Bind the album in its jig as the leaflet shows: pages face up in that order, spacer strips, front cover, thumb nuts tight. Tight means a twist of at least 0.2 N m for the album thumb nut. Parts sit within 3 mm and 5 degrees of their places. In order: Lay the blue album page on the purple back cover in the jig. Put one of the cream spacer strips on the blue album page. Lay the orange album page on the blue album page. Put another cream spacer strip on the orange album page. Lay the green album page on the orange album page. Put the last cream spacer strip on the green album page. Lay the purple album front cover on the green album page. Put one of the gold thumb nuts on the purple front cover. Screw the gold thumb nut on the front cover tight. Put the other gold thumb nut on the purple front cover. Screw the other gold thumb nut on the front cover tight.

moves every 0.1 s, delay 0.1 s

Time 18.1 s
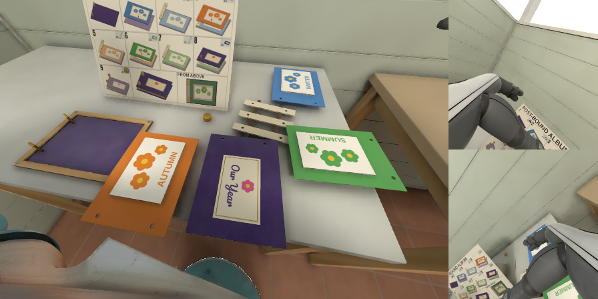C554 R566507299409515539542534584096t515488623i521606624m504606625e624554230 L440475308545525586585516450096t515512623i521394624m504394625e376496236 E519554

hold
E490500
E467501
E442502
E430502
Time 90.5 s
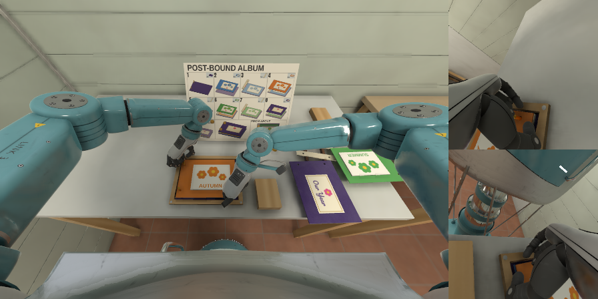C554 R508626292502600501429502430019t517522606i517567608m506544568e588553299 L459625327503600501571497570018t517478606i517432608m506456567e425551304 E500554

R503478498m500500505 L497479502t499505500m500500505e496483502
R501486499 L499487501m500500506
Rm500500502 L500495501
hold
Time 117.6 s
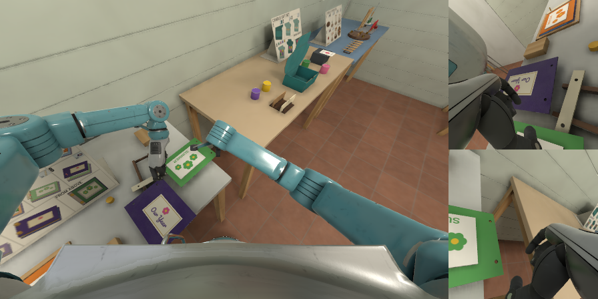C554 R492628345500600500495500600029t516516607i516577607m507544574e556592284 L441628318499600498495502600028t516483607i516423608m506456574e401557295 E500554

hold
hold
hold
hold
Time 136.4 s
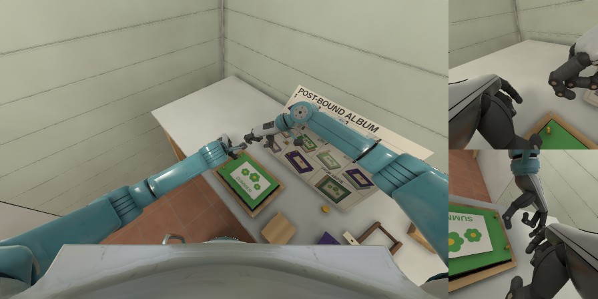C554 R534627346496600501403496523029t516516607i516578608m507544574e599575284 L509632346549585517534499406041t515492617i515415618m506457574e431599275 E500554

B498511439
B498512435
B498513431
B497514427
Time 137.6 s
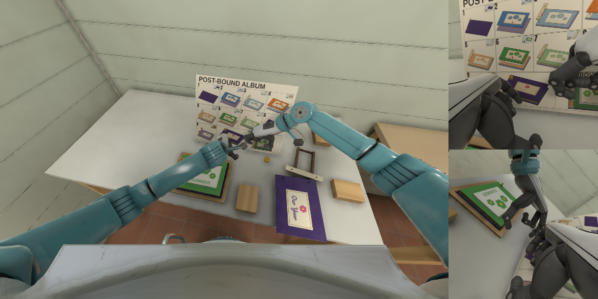C554 R534627346496600501403496523029t516516607i516578608m507544574e599575284 L509632346549585517534499406041t515492617i515415618m506457574e431599275 E500554

B498515420
B497514421
B497514424
B498514427
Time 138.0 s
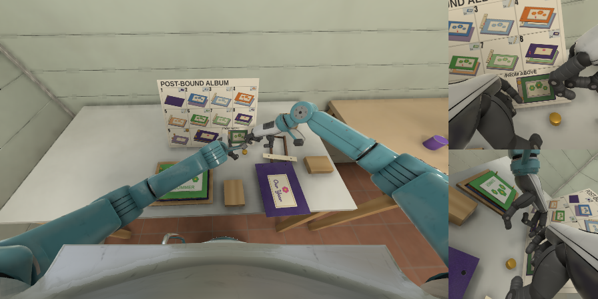C554 R534627346496600501403496523029t516516607i516578608m507544574e600575281 L509632346549585517534499406041t515492617i515415618m506457574e432599277 E500554

B498513431
B498512435
B498511440
B498510444
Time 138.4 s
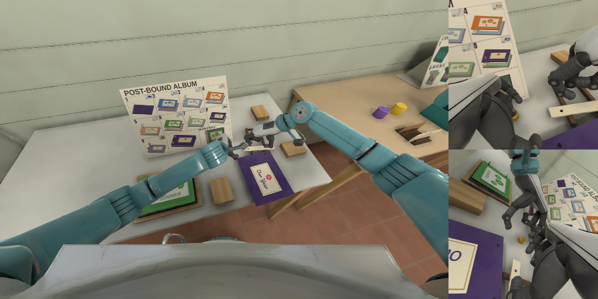C554 R534627346496600501403496523029t516516607i516578608m507544574e599575284 L509632346549585517534499406041t515492617i515415618m506457574e432599275 E500554

B498509449
B498508455
B498507462
B498506468
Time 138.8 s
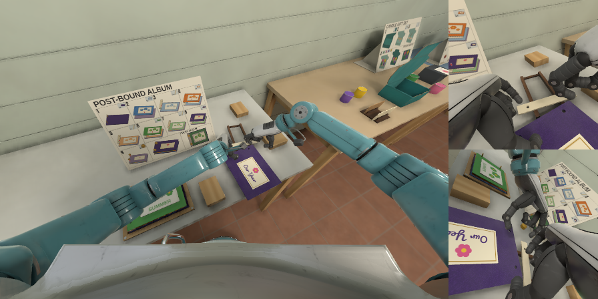C554 R534627346496600501403496523029t516516607i516578608m507544574e599575284 L509632346549585517534499406041t515492617i515415618m506457574e432599275 E500554

B499505474
B500504480
B500503487
B499501494
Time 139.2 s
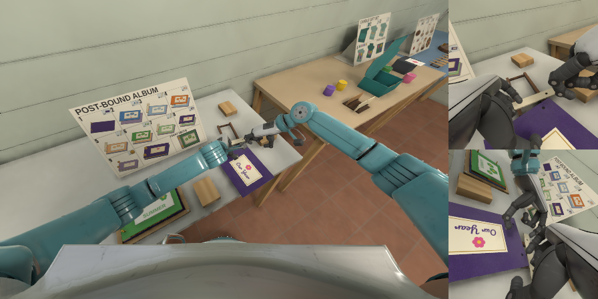C554 R534627346496600501403496523029t516516607i516578608m507544574e599575284 L509632346549585517534499406041t515492617i515415618m506457574e432599275 E500554

hold
hold
hold
L499500511
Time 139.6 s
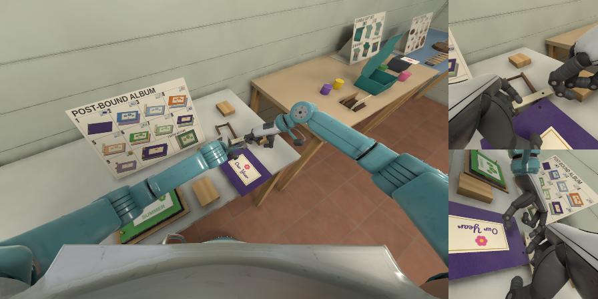C554 R534627346496600501403496523029t516516607i516578608m507544574e599575284 L509632346550585517534499406041t515492617i515415618m506457574e431599275 E500554

L498500523
L497500535500499500500
L496500541
L495499542
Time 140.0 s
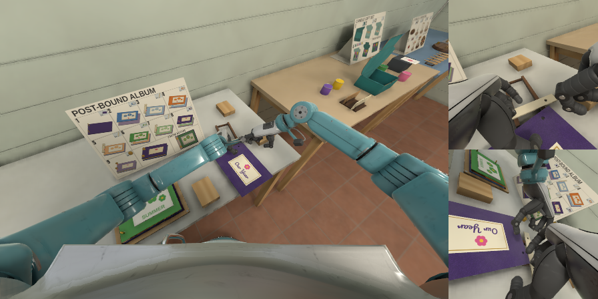C554 R534627346496600501403496523029t516516607i516578608m507544574e599575284 L508632357549585517534499406041t515492617i515415618m506457574e435595281 E500554

L496500538501499500500e512483519
L497500530
L498500522
L498499512
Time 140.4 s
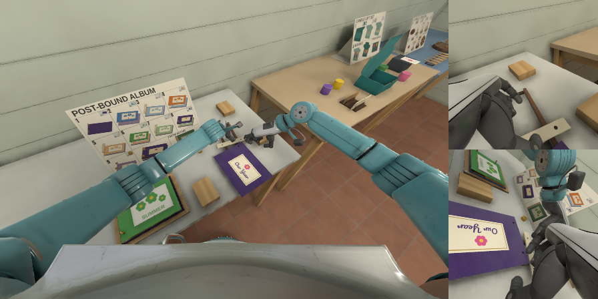C554 R534627346496600501403496523029t516516607i516578608m507544574e599575284 L507632370549585518535499406041t515492617i515415618m506457574e439590287 E500554

hold
L500500500
hold
L500502500
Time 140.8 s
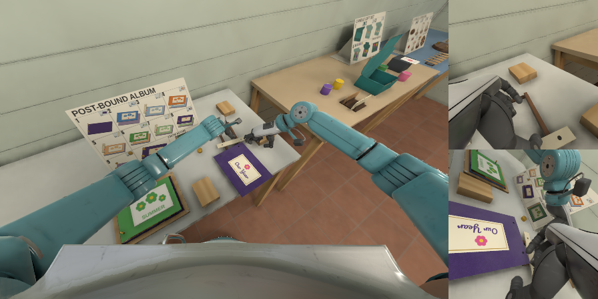C554 R534627346496600501403496523029t516516607i516578608m507544574e599575284 L506632373549585518535500406041t515492617i515415618m506457574e441588288 E500554

L498512502501499500500
L496522504503499501500
L497525503503500501500
L499522501
